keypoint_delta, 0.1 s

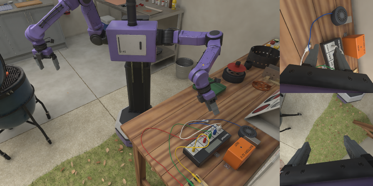R -566 547 892, 0 100 0, 99 0 -12, 94. L 365 672 623, 45 83 -32, 14 -42 -90, 43. Base. Camera 1644, -2 65 76, 100 3 0

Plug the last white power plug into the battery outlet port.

R500500500 L468535504531485512564460530 B500500500
